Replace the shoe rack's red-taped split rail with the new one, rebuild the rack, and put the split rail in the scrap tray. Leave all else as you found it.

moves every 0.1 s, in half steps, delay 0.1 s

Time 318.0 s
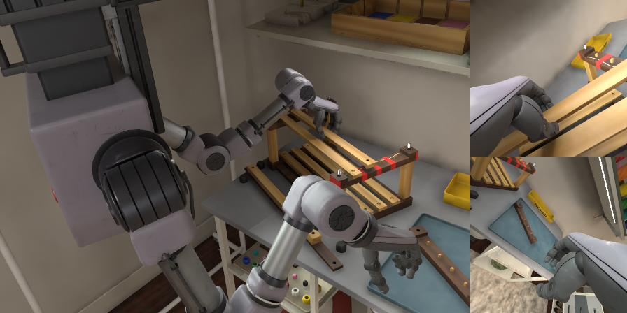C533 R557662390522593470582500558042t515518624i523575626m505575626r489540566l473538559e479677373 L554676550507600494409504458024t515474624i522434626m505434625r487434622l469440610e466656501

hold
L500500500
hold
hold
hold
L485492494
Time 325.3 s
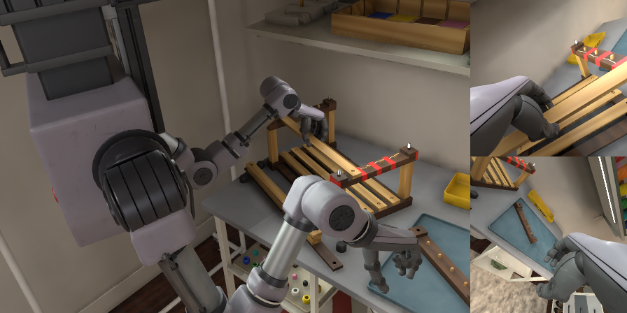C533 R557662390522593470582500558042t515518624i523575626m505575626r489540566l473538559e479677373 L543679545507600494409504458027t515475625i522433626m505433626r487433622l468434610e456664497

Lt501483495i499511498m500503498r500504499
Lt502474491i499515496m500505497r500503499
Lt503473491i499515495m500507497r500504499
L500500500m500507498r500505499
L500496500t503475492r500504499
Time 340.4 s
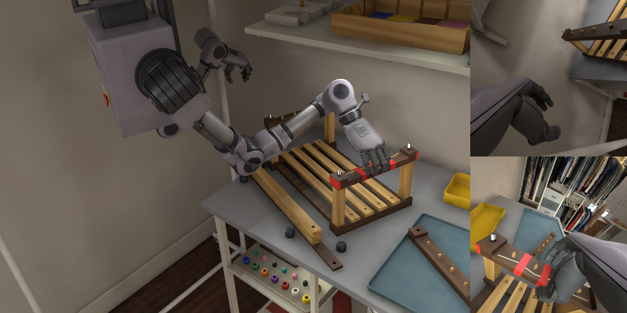C533 R580681510517598504542496409051t515514624i523579625m505580625r486580622l465580609e488664508 L483662641491593536403500475039t515480624i523427626m505426625r487427621l466426610e419676593

R500512500t500505500i500495500m500495500r500495500l501494500
Rt500508500i499492500m500492500r501492500l502491500
R500502500t500511500i499490500m500490500r501490500l501494500
Rt500509500i500499500m500495500r500494500l501495500
R500500500t500504499i500497499m500499499r500499499l501495500
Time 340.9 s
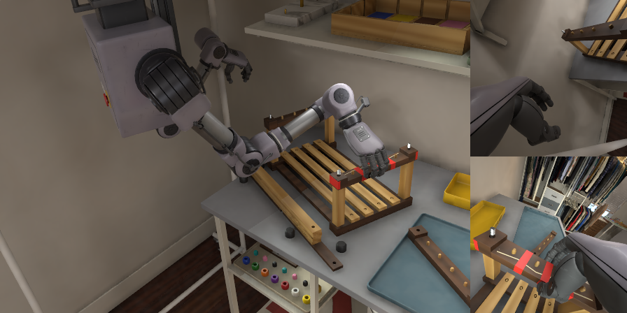C533 R580684509518598504542496409037t515520625i523572626m505572625r487572622l467572609e487665508 L483662641491593536403500475039t515480624i523427626m505426625r487427621l466426610e419676593

Rt501518496i499491498m500497499r500497499l500499500
Rt503530490i499483495m500493497r500495499l500499500
Rt503534488i499482495m500491497l500498500
Rt503535488i498480495m500490497l500498500
R500494500t503534488r500495499l500498500
R500488500l500498500
R500474500l500498500
R500460500
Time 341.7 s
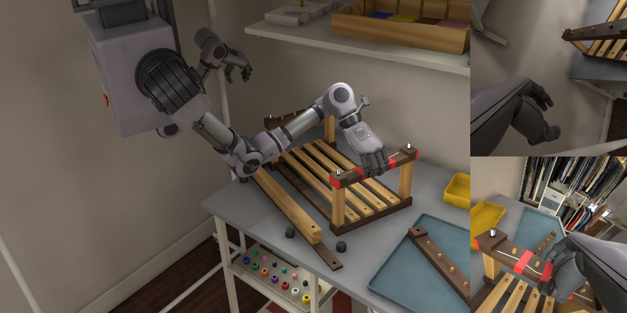C533 R580683510517598504542497410034t515522624i523571626m505571625r487572622l467571609e487665508 L483662641491593536403500475039t515480624i523427626m505426625r487427621l466426610e419676593

R502448498
R503446497
R503454497
R500462498
R500476500
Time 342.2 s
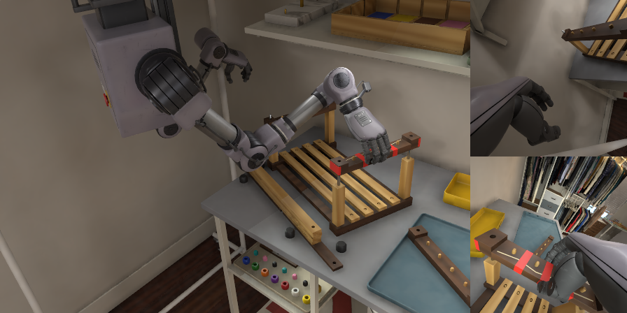C533 R580671509517598505542497410034t515522624i523571626m505571625r487571622l467571609e491662510 L483662641491593536403500475039t515480624i523427626m505426625r487427621l466426610e419676593

R500490500
R500498500
Rt504534488r500495499l499498500
Rl499498500
Rl499498500
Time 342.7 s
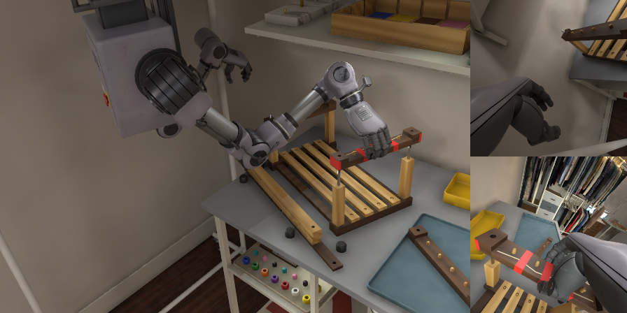C533 R580667509518598504542497409034t515522624i523571626m505571625r487571622l467571609e492661511 L483662641491593536403500475039t515480624i523427626m505426625r487427621l466426610e419676593

Rl499498500
Rr500495499l499498500
R501500496l499498500
R507496485500494500500l499498500 L503500497
R517492471500486500500l499498500 L508500494500502500500
R530484447500478500500l499498500 L508500492
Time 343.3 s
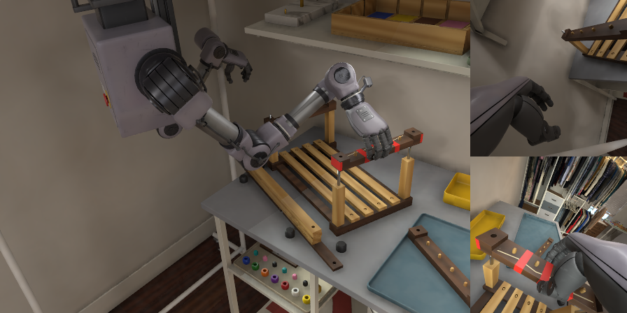C533 R581667507517598505545497411034t516522624i523571626m505571625r487571622l467570609e493661509 L484662640491593536403500475039t515480624i523427626m505426625r487427621l466426610e419677592

R539480427500470500500l499498500 L505500495500502500500
R543482419500464498500l499498500
R543488426500462498500l498498500 L502500498
R538498441500462500500l498498500
R535506453500462500500t502534488l498498500
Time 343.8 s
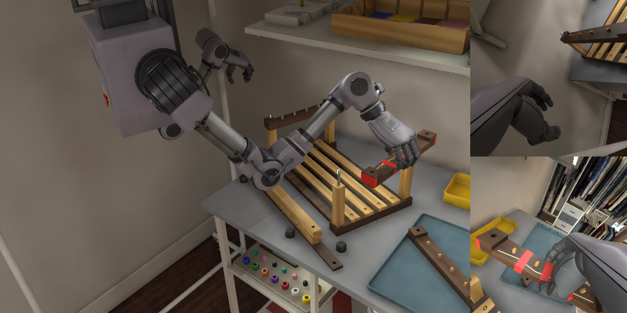C533 R591664489515598510570497428034t516522624i523571626m505571625r487571622l467570609e501664489 L485662639491593536403500476039t515480624i523427626m505426625r487427621l466426610e422677590

R532510456500462500500l498498500
R532512458500464498500m500491498l498498500
R534514458500464498500l498498500
R534516460500462500500l498498500
R534516460500462500500l498498500
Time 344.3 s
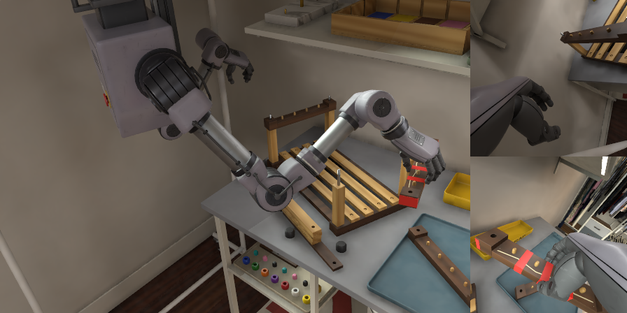C533 R600667478511598515590497457034t515522624i523571626m505571625r487571622l467570609e504663466 L485662639491593536403500476039t515480624i523427626m505426625r487427621l466426610e422677590

R530522460502464498500l498498500
R526540459502462498500l498498500
R521558460500462500500m500491497l498498500
R517576463500464500500l498498500
R515586462502464498500l498498500
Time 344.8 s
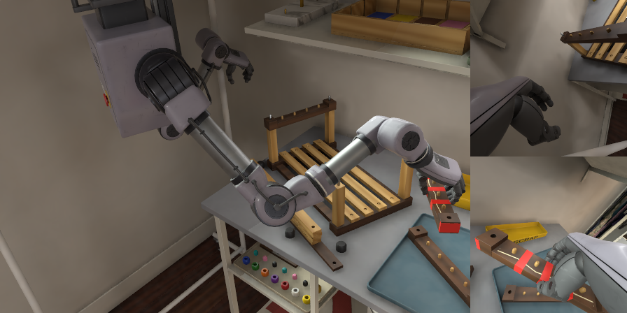C533 R607678467504598518600497491034t515522624i523571626m505571625r487571622l467570609e505658446 L485662639491593536403500476039t515480624i523427626m505426625r487427621l466426610e422677590

R513592460502462500500l498498500
R513590460500462500500l498498500
R514590464500464498500l498498500
R512584466500466498500l498498500
R510568472500472500500l497498500
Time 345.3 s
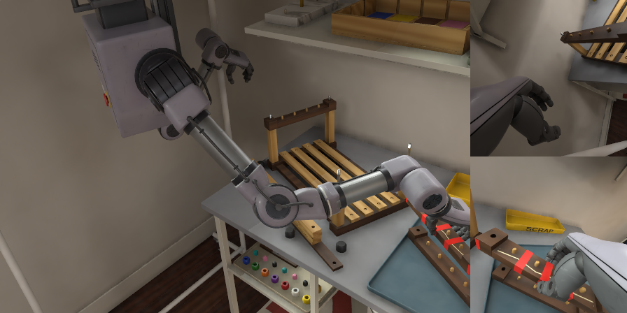C533 R610701457498598519597497526034t515522624i523571626m505571625r487571622l467570609e506655440 L485662639491593536403500476039t515480624i523427626m505426625r487427621l466426610e422677590

R508546481500482500500l497498500
R504524493500490500500l497498500
Rl497498500
Rl497498500
Ri499481494l497498500
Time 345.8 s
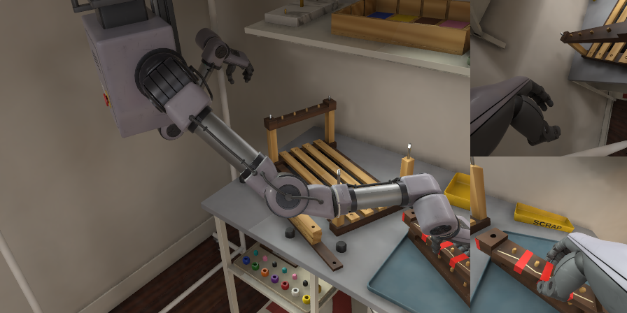C533 R612710454496598519593497537034t515522624i523571626m505571625r487571622l467570609e512650443 L485662639491593536403500476039t515480624i523427626m505426625r487427621l466426610e422677590

R500500500l497498500 B500499501
Rl497498500 B501494505
Rl497498500 B503485513
Rl497498500 B505474524
Rl497498500 B508463534
Rl497498500 B510455542
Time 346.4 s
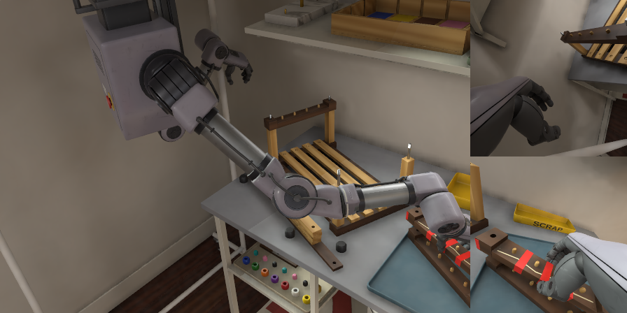C533 R617710456495598519591497541034t515522624i523571625m505571625r487571622l467570609e519651441 L483662637490593536404500473039t515480624i523427626m505426625r487427621l466426610e423677585

Rl497498500 B513447550
Rl497498500 B514441555
Rl497498500 B515437558
R501498498l497498500 B516435560
Rl497498500 B516435560
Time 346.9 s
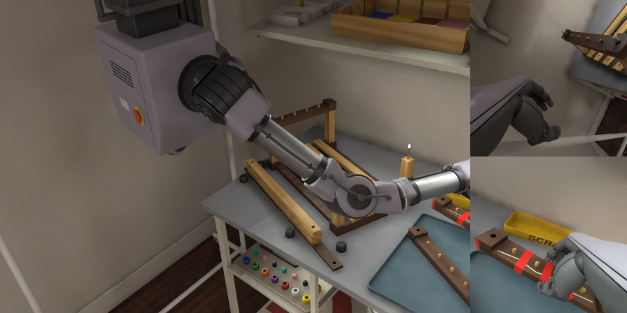C533 R645710471491598518582497557034t515522624i523571625m505571625r487571622l467570609e551650438 L480662623483593533411500455039t515480624i523427626m505426625r487427621l466426610e429677561

Rl496498500 B516436560
Rl496498500 B515440556
Rl496498500 B514444553
Rl496498500 B511452545
Rl496498500 B509459539
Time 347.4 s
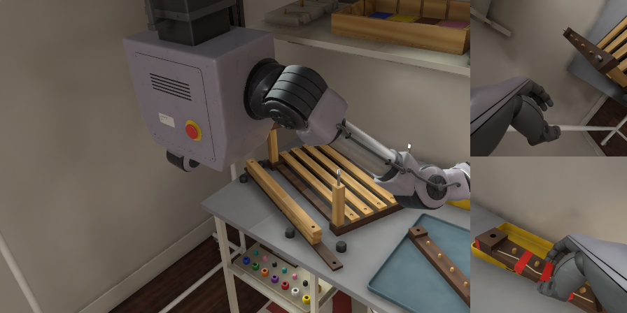C533 R673710493488598515568497573034t515522624i523571625m505571625r487571622l467571609e587650441 L479662607477593529422500437039t515480624i523427626m505426625r487427621l466426610e442677536

Rl496498500 B507469529
Rl496498500 B505479519
Rl496498500 B502490510
Rl496498500
Rl496498500
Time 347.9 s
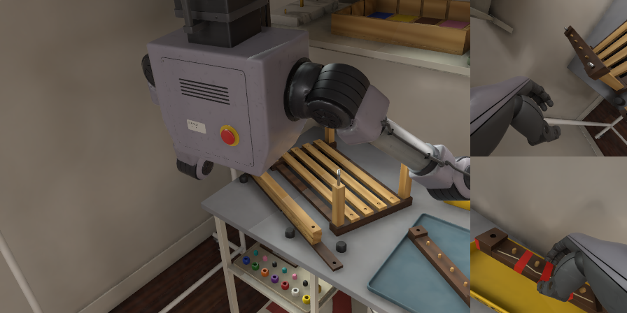C533 R683710506487598514560497580034t515522624i523571625m505571625r487571622l467571609e604650445 L479662600474593527429500430039t515480624i523427626m505426625r487427621l466426610e450677525

Rl496498500
Rl496498500
Rl496498500
Rl496498500
Rl496498500
Rl496498500
Rl495498500
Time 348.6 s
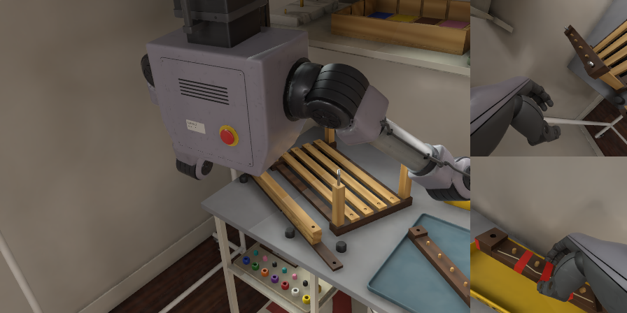C533 R683710506487598514560497580034t515522624i523571625m505571625r487571622l467571609e603651445 L479662600474593527429500430039t515480624i523427626m505426625r487427621l466426610e450677525

Rl495498499
R499502501l495498499
R497506503l495498500
R497510506l495499500
R497510506l495499500
R499506504l495498500
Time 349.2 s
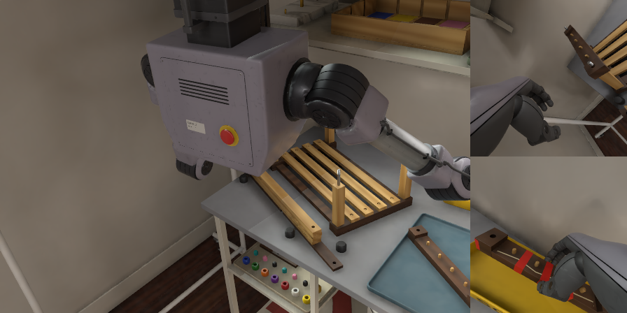C533 R682711506486598514560497580034t515522624i523571625m505571625r487571622l467571609e603651446 L479662600474593527429500430039t515480624i523427626m505426625r487427621l466426610e450677525

Ri499482495l495498500
Rl495498500
Rl495498500
Rl495498500
Rl495498500
R500500500l495498500
R500506500l495498500
R497514500l495498500
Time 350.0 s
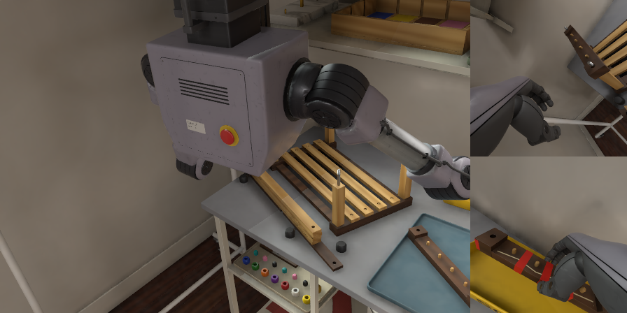C533 R682712507487598514560497580034t515522624i523571625m505571625r487571622l467571609e603651447 L479662600474593527429500430039t515480624i523427626m505426625r487427621l466426610e450677525

R496528499l495498500
R494542497l495498500
R494544500499500501500l495498500
R494542500t502531489i499483495m500492497r500496499l496499500
R497530500t501515497i500492499m500496499r500498500l498499500
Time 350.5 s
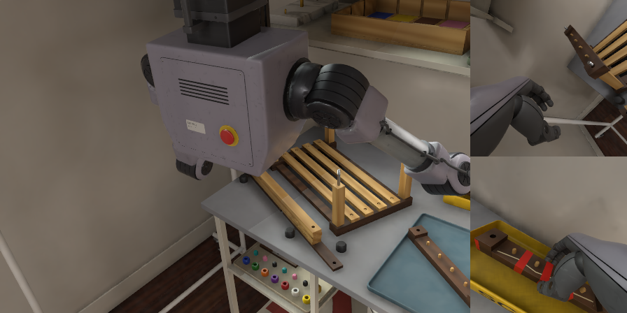C533 R681722507486598514560498580034t515522624i523571625m505571625r487571622l467571609e602651451 L479662600474593527429500430039t515480624i523427626m505426625r487427621l466426610e450677525

R499518499t500499500i500501500m500500501r500501500
R501506499m500501500l500501500
Ri500501500r500501500
Rt500500499i500501500m500501500r500501500l500502500
Rt500499500i500502500m500502500r500502500l499503500
Rt500495500i501505500m500506500r500505500l499506500
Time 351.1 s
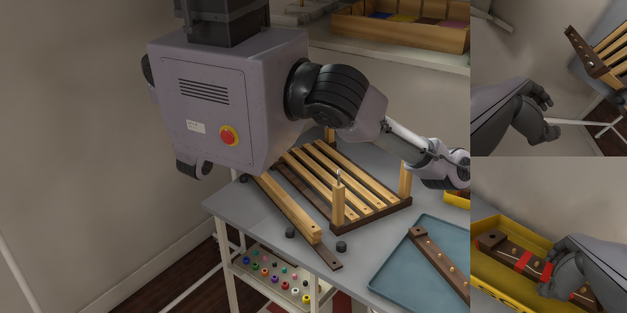C533 R680725506486598514560498580039t515519624i523573626m505573625r487572622l467572609e603650454 L479662600474593527429500430039t515480624i523427626m505426625r487427621l466426610e450677525

Rt500493500i501507500m500508500r499507500l499507500
Rt500495500i500505500m500505500l499505501
Rt500498500
R501496501
R501488501t500501500
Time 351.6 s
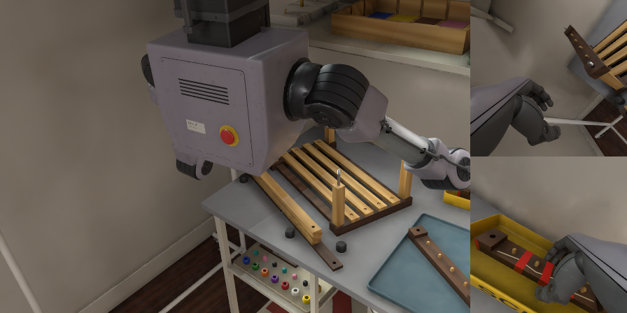C533 R680725506486598514560498580052t515513624i523580626m505580626r486580622l465580609e603650454 L479662600474593527429500430039t515480624i523427626m505426625r487427621l466426610e450677525

R500476500
R499462499
R499452499
R499452499
R496460493500502500500t500499501r500501500l500501500
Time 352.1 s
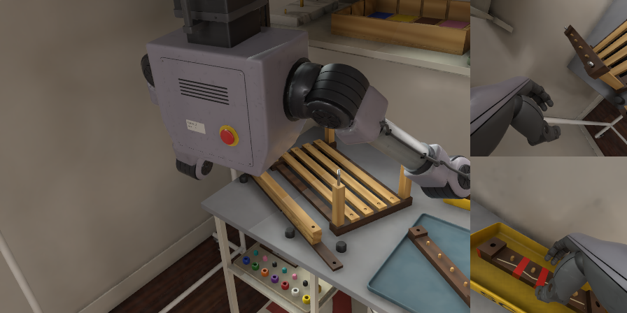C533 R680717506486598513560498580051t515514624i523580626m505580626r486580622l465580610e602652448 L479662600474593527429500430039t515480624i523427626m505426625r487427621l466426610e450677525

R483472481500508500500t500499501
R464482463500514500500t500499500
R442492445500518500500
R426498433500522500500
R419502428501524501500
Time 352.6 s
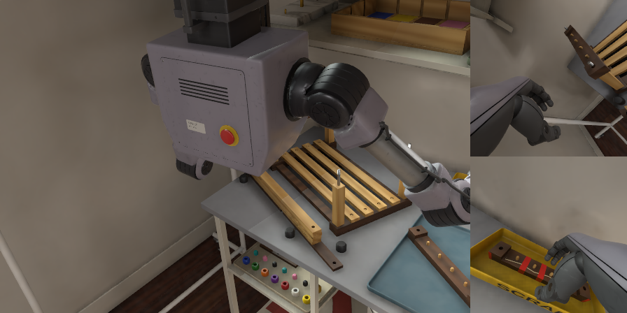C533 R673710499488598514568498574052t515513625i523580626m505580626r486581622l465581610e596657428 L479662600474593527429500430039t515480624i523427626m505426625r487427621l466426610e450677525

R415504430501524501500
R412504427500524500500
R413504429500524500500t500501500
R412504427501524501500
R413504429501524501500
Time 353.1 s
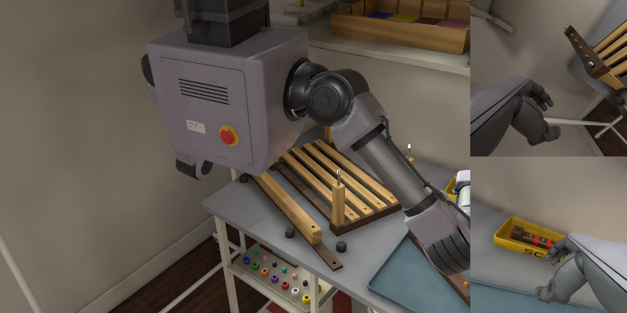C533 R651710480492598516582497556052t515513624i523580626m505580626r486581622l465581610e585649394 L479662600474593527429500430039t515480624i523427626m505426625r487427621l466426610e450677525

R412504427500524500500
R413504429500524500500
R416508434501524501500
R416512437501522501500
R422520445500520500500
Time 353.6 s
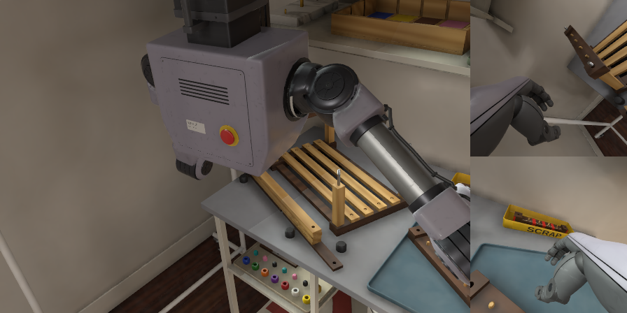C533 R628711461497598518593496537051t515513624i523580626m505580626r486581622l465581610e579630374 L479662600474593527429500430039t515480624i523427626m505426625r487427621l466426610e450677525

R437524456499516501500
R461522474499510501500
R484516488
R496510496
hold
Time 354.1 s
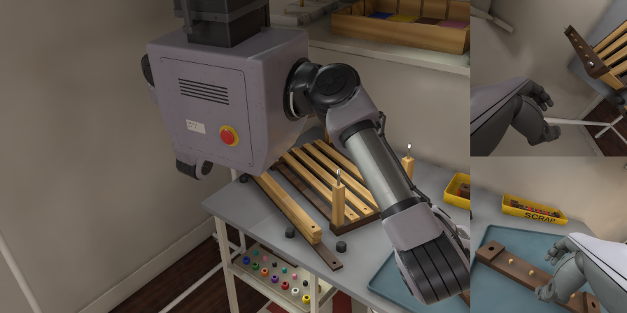C533 R614716452499598518597496525051t515513624i523580626m505580626r486581622l465581610e563634369 L479662600474593527429500430039t515480624i523427626m505426625r487427621l466426610e450677525

hold
hold
hold
R500508500t500501500r500499500l500499500
R499516501
R496526502
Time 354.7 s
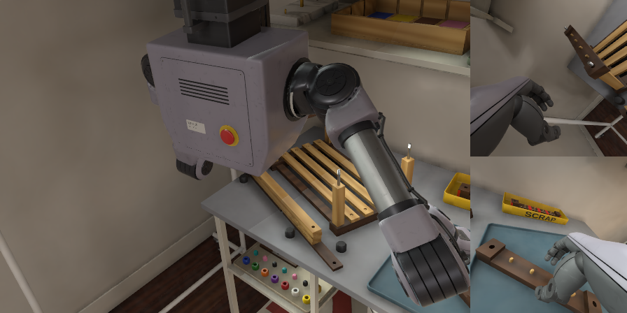C533 R614717452499598518597497526051t515514624i523580626m505580626r486580622l465581610e561635369 L479662600474593527429500430039t515480624i523427626m505426625r487427621l466426610e450677525

R497530500
R499528501
R500520500t500502500i500498500m500498500r500498500
R500512500t500505500i499494500m500494500r500494500l501496500
R500506500t500508500i499491500m500491500r501491500l502493500
